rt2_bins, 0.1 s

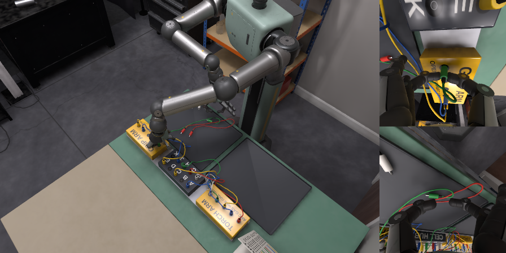R 342 133 55, 10 25 -96, -80 59 7, 22, tips 0 -21 129, 23 103 129, 0 19 131, -23 103 129. L 697 169 65, -1 -24 -97, 99 13 -4, 8, tips 0 15 129, 23 -77 145, 0 -10 131, -23 -77 145. Base. Camera 913 938 1271, -27 -52 -81, -88 47 -1

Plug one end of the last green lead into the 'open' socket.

0 140 131 128 128 128 124 211 128 128 128 128 128 128 128 128 128 128 128 128 128 128 128 128 128 128 255 128 135 134 128 128 128 128 117 138 128 128 128 128 128 128
